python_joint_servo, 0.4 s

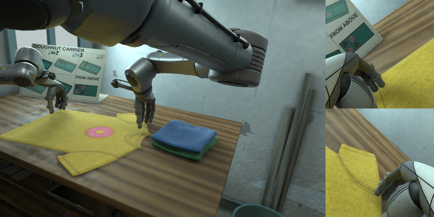R joints 68 39 -72 89 -135 61 -120, 668 -49 31, 0 0 -100, 98 21 0, 44, tips 14 21 134, 25 81 135, 6 81 135, -11 82 131. L joints 22 54 -39 121 22 -80 67, 592 318 31, 0 0 -100, -98 -21 0, 44, tips 14 -21 134, 25 -81 135, 6 -81 135, -11 -82 131. Torso joints 664. Camera -35 -429 344, 88 37 -30, 41 -91 8
right.servo_j([1.185, 0.688, -1.256, 1.555, -2.349, 1.071, -2.087])
right.gripper.move(0.044)
right.move_thumb(0.014, 0.021, 0.134)
right.move_index(0.025, 0.081, 0.135)
right.move_middle(0.006, 0.081, 0.135)
right.move_ring(-0.011, 0.082, 0.131)
left.servo_j([0.388, 0.946, -0.680, 2.111, 0.377, -1.401, 1.172])
left.gripper.move(0.044)
left.move_thumb(0.014, -0.021, 0.134)
left.move_index(0.025, -0.081, 0.135)
left.move_middle(0.006, -0.081, 0.135)
left.move_ring(-0.011, -0.082, 0.131)
torso.move(0.664)

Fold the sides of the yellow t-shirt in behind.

right.servo_j([1.173, 0.672, -1.265, 1.540, -2.370, 1.058, -2.078])
right.move_middle(0.006, 0.082, 0.136)
left.servo_j([0.375, 0.932, -0.690, 2.089, 0.354, -1.379, 1.170])
left.gripper.move(0.045)
left.move_thumb(0.013, -0.021, 0.134)
left.move_middle(0.006, -0.082, 0.135)
